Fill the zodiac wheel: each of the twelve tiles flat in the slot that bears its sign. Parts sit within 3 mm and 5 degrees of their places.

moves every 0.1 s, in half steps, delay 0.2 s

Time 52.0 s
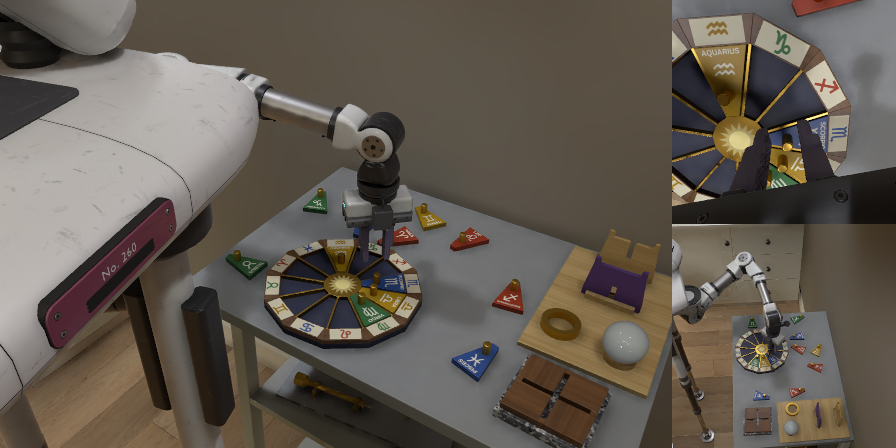C534 R520665471501600500597499524028e433598494

R485508621500418500500e479506499
R485514618500420500500
R487520601501430502500
R489520579501444502500
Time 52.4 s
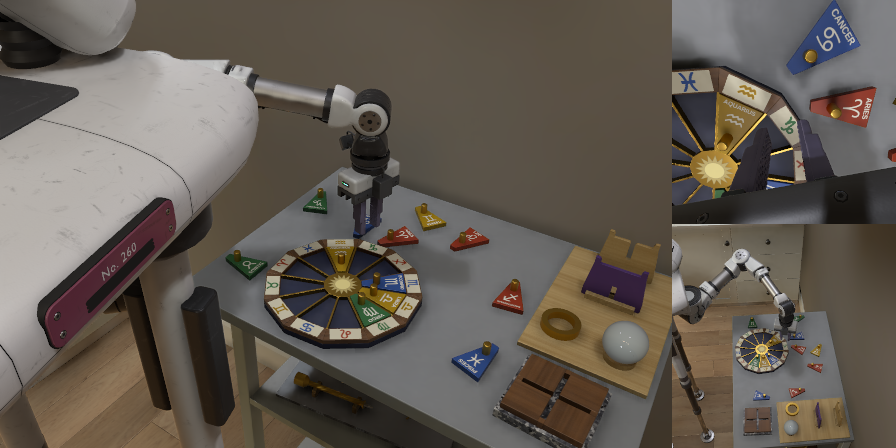C534 R517666494501600499570500571028e427597493

R493514552501464502500
R496510529502480499500
R499504511
hold
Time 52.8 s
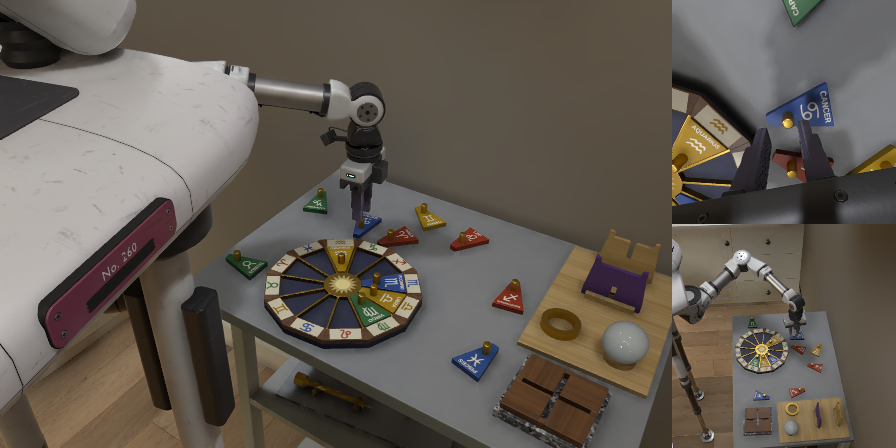C534 R516669508500600499541501591028e427599494

hold
R502516499
R502534499
R502540499
R502530499
